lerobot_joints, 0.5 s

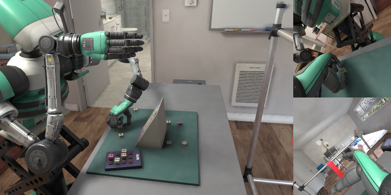R joints 64 2 -25 133 5 -90 99, 498 8 440, 55 83 -13, 84 -53 15, 96, tips 15 -12 123, 21 106 124, 4 106 125, -13 107 122, -28 104 102. L joints 92 67 -93 122 118 -69 -99, 355 132 16, 15 -18 -97, 77 64 0, 12, tips 18 -28 106, 17 -67 108, 6 -44 74, -10 -40 66, -21 -39 59. Torso joints 176. Camera 837 -592 575, -39 81 -43, 91 42 -4
{"right_j1.pos": 63.7, "right_j2.pos": 1.6, "right_j3.pos": -25.1, "right_j4.pos": 133.2, "right_j5.pos": 5.0, "right_j6.pos": -90.5, "right_j7.pos": 98.8, "right_grip.pos": 100, "right_thumb_x.pos": 15.0, "right_thumb_y.pos": -12.0, "right_thumb_z.pos": 123.1, "right_index_x.pos": 21.1, "right_index_y.pos": 105.7, "right_index_z.pos": 124.2, "right_middle_x.pos": 4.0, "right_middle_y.pos": 106.3, "right_middle_z.pos": 125.3, "right_ring_x.pos": -12.5, "right_ring_y.pos": 106.7, "right_ring_z.pos": 121.6, "right_little_x.pos": -28.1, "right_little_y.pos": 104.4, "right_little_z.pos": 102.2, "left_j1.pos": 92.1, "left_j2.pos": 66.5, "left_j3.pos": -93.0, "left_j4.pos": 122.2, "left_j5.pos": 118.3, "left_j6.pos": -68.8, "left_j7.pos": -98.6, "left_grip.pos": 13, "left_thumb_x.pos": 17.5, "left_thumb_y.pos": -27.7, "left_thumb_z.pos": 106.3, "left_index_x.pos": 17.2, "left_index_y.pos": -66.6, "left_index_z.pos": 108.4, "left_middle_x.pos": 6.2, "left_middle_y.pos": -43.7, "left_middle_z.pos": 74.0, "left_ring_x.pos": -9.9, "left_ring_y.pos": -40.3, "left_ring_z.pos": 66.1, "left_little_x.pos": -21.5, "left_little_y.pos": -39.3, "left_little_z.pos": 59.2, "t1.pos": 176.5}

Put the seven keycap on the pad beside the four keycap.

{"right_j1.pos": 63.7, "right_j2.pos": 1.7, "right_j3.pos": -25.1, "right_j4.pos": 133.3, "right_j5.pos": 5.0, "right_j6.pos": -90.5, "right_j7.pos": 98.8, "right_grip.pos": 100, "right_thumb_x.pos": 14.9, "right_thumb_y.pos": -12.0, "right_thumb_z.pos": 123.1, "right_index_x.pos": 21.1, "right_index_y.pos": 105.6, "right_index_z.pos": 124.2, "right_middle_x.pos": 3.9, "right_middle_y.pos": 106.3, "right_middle_z.pos": 125.3, "right_ring_x.pos": -12.6, "right_ring_y.pos": 106.7, "right_ring_z.pos": 121.6, "right_little_x.pos": -28.1, "right_little_y.pos": 104.3, "right_little_z.pos": 102.2, "left_j1.pos": 92.1, "left_j2.pos": 66.5, "left_j3.pos": -93.0, "left_j4.pos": 122.2, "left_j5.pos": 118.3, "left_j6.pos": -68.8, "left_j7.pos": -98.6, "left_grip.pos": 3, "left_thumb_x.pos": 17.5, "left_thumb_y.pos": -32.7, "left_thumb_z.pos": 106.3, "left_index_x.pos": 18.1, "left_index_y.pos": -56.4, "left_index_z.pos": 107.5, "left_middle_x.pos": 6.2, "left_middle_y.pos": -43.8, "left_middle_z.pos": 74.2, "left_ring_x.pos": -9.9, "left_ring_y.pos": -40.3, "left_ring_z.pos": 66.2, "left_little_x.pos": -20.8, "left_little_y.pos": -39.0, "left_little_z.pos": 58.5, "t1.pos": 176.5}
